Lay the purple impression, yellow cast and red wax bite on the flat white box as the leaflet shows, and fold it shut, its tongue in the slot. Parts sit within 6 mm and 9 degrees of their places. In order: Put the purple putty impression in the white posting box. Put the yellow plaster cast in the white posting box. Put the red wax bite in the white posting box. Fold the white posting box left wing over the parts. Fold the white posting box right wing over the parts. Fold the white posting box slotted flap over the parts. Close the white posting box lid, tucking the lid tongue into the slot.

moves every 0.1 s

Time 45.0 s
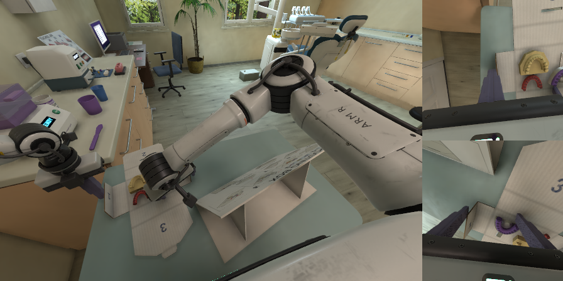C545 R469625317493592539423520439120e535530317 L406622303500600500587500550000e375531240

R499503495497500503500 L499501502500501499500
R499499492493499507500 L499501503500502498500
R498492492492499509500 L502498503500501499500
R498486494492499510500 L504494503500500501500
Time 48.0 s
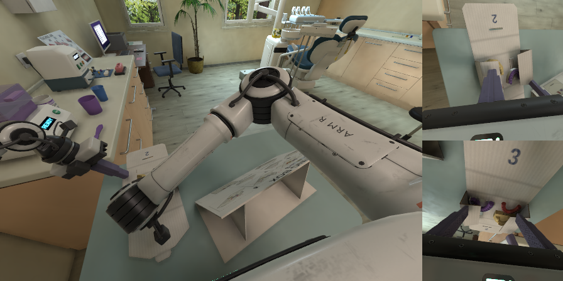C545 R450616307472581551413501451120e525534313 L424613320535591522587460528000e373536236

L483504539517534512500
L483506541518536513500
R502506500499501500500 L482506542518536514500
L482506543518536515500
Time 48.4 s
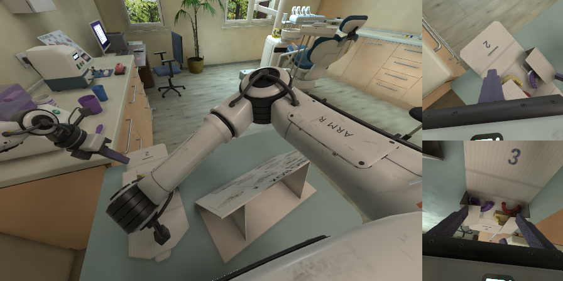C545 R450616307472581552413501451120e525534313 L416614337531591528593478471000e378540246

L482506542518536517500e516505523
L482506542517536518500e519507525
L482505543517536518500e521510524
L484506538515532516500
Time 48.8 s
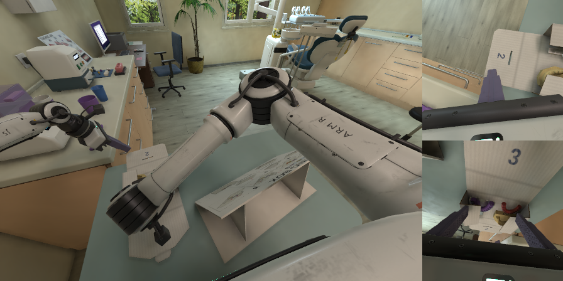C545 R450616307472581552413501451120e525534313 L409617355525590535565511425000e387544257

L486504532512526514500
L491503521508518510500
L495501510
L498501503502501501500
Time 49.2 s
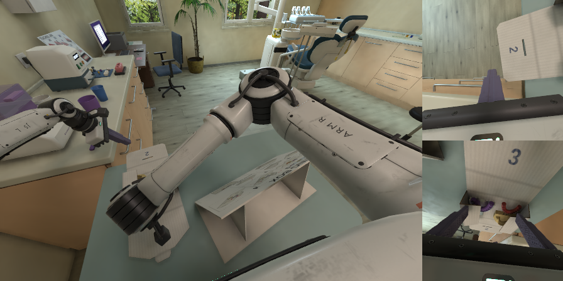C545 R450617307472581552413501451120e525534313 L405618364523589539539528412000e394546263

hold
hold
L499514501
L498526501
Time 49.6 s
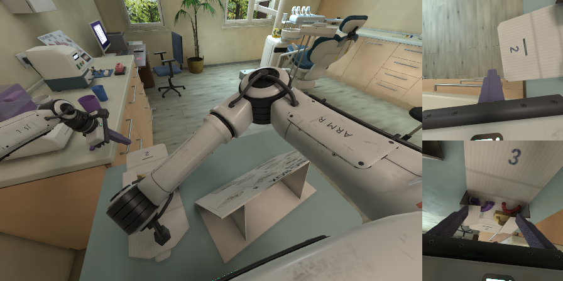C545 R450617307472581552413501451120e525534313 L405620364523589540540529413000e394548263

L500527500
L500519499
L502510497
L503504495
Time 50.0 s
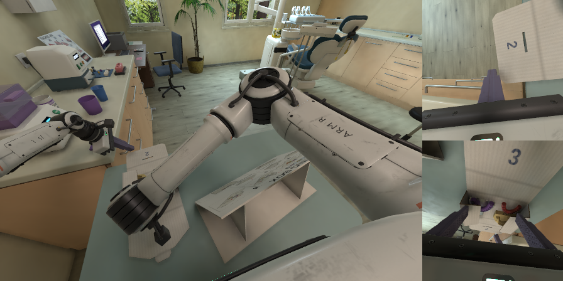C545 R450617307472581552413501451120e525534313 L405629364523589540540529413000e395552263

L502500495
L501499496
hold
L501499498
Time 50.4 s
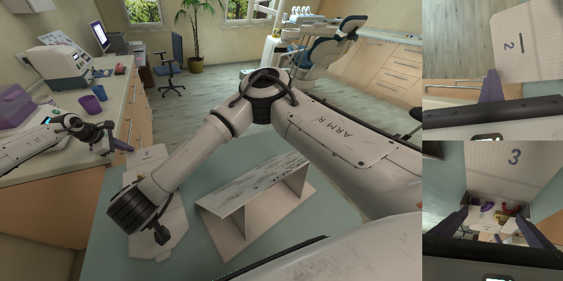C545 R450617307472581552413501451120e525534313 L406629362523588541540530413000e393552262

L501497498
L501495498
L501489498
L502483497
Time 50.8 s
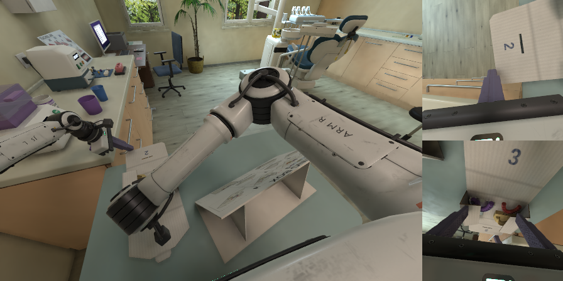C545 R450617307472581552413501451120e525534313 L406626362523588541540530413000e392550261

L502478496497500499500
L503475494493501497500
L505473490491500496500
L507474487489500495500
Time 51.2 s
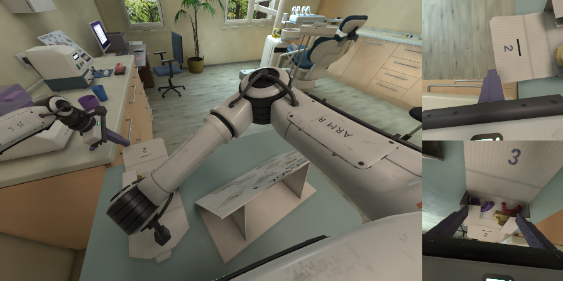C545 R450617306472581552413501451120e525534313 L407615359525591534540522411000e392544262

L508478484488500494500
L508483483487500494500
L508492483486500494500
L508500484485501494500
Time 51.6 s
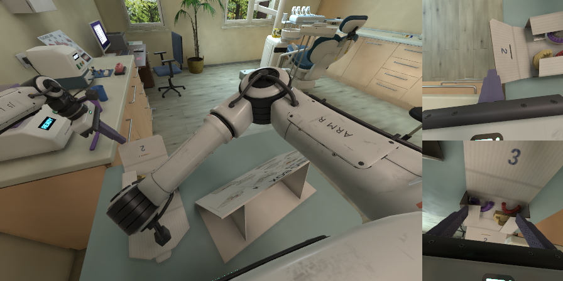C545 R450617306472581551413501451120e525534313 L409606353533593518542503409000e397540267

L509507481487501494500
R501505503 L509513478489501495500
L509521475491500497500
L508527475493500498500
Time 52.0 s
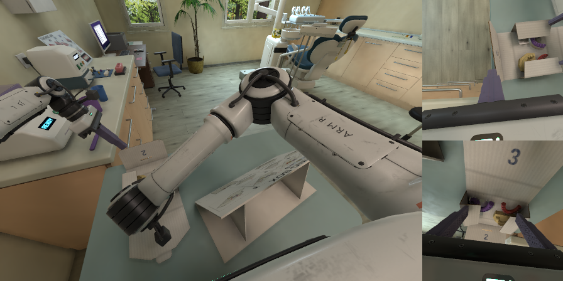C545 R450617306472581551413501451120e525534313 L412608346539592504541486410000e400542270

L504532482
L499526494
L497525498
L497523497
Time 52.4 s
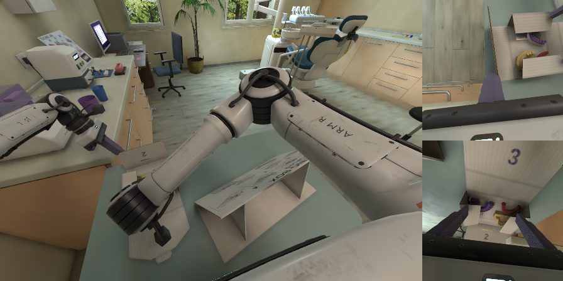C544 R450617306472581551413501451120e525534313 L413618342541591502541484410000e398547267

L496521497
hold
L497514495
L498508492
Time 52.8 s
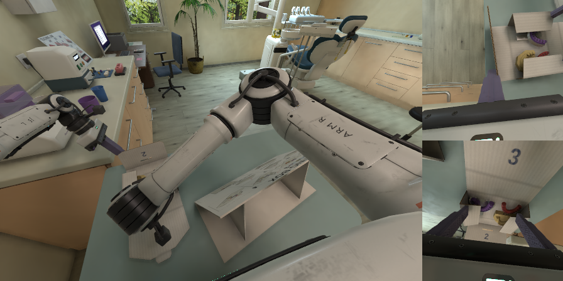C544 R450617306472581551413501451120e525534313 L413618342541591502541483410000e399547268

L500502489500500501500
L501496486501500502500
L504492482502501502500
L507491479502501501500
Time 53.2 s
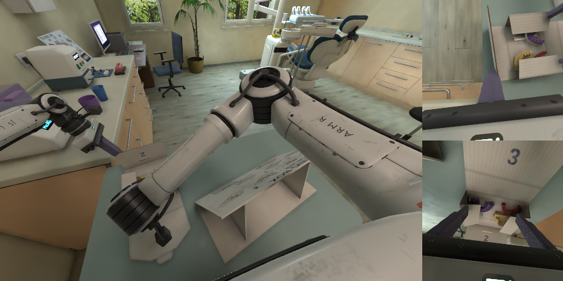C545 R450617305472582550414501449120e525534313 L414615338538592506542489410000e389544259

L510494476501502501500e479490477
L510497476501501501500
L508499479502500501500
L508501480502501501500
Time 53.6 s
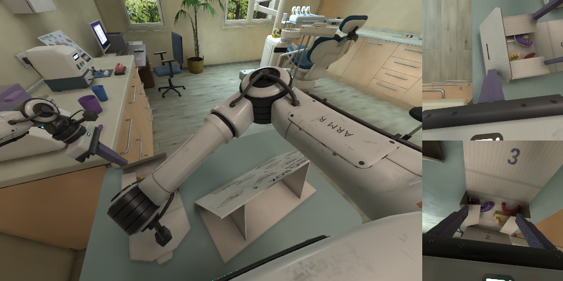C545 R450617305472582550414501449120e525534313 L418613329536592511542494409000e380541249

L507504481502501502500
L506507483503500502500
L504508488502500501500
L501508494501501501500
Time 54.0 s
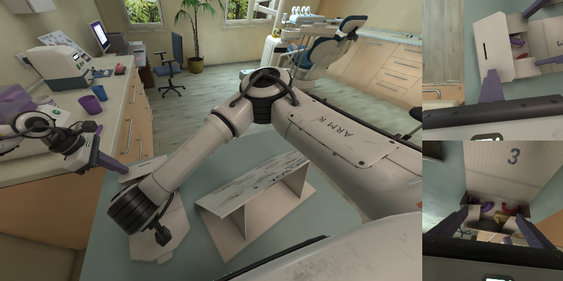C544 R450617306472582550414501450120e525534313 L421614323534593516542500409000e376541242

L499509498
L499510499
L498510499499500500500
hold
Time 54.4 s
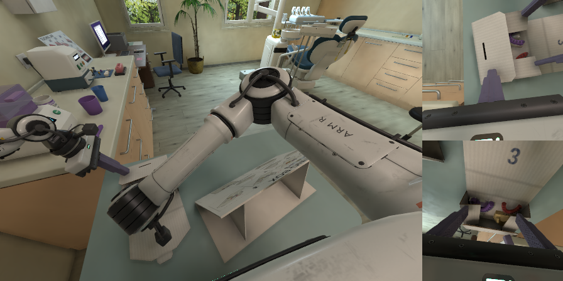C544 R450617306472582550413501450120e525534313 L422615323534593516541501409000e375542241

hold
L498503499499499500500
L497497501498498500500
L495492505497498499500
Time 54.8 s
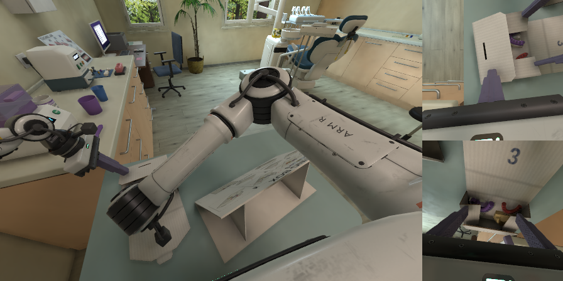C545 R450617306472582550413501450120e525534313 L421614322534593516543500409000e375541241

L494489510496499499500
L492490516495500498500
L490493520494500498500
L489497523494500497500
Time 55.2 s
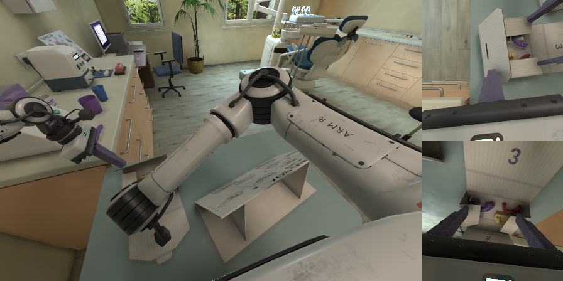C545 R450617306472582551413501451120e525534313 L418610328537592510543492410000e380540248

L489500524494500497500
L489504524495500498500
L490509522497500499500
L492515517498500499500
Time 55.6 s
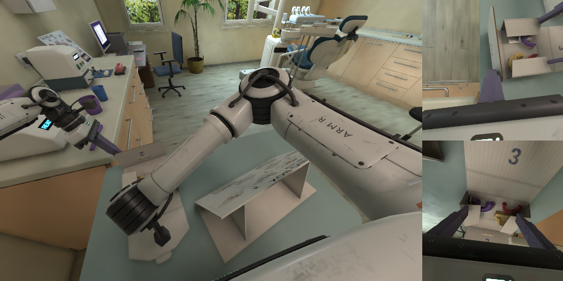C545 R450617306473582551413501451120e525534313 L413611338541591502542483411000e391543262

L494518512498500500500
L497519507
L499519502499499500500
L500513501
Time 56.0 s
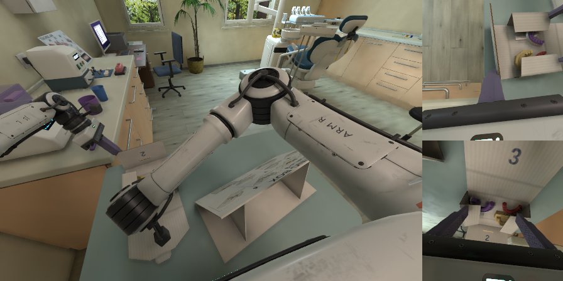C545 R450617306473581551413501451120e525534313 L412618341542591500542481412000e399547268

hold
hold
L502502497499501501500
L504499494498502500500
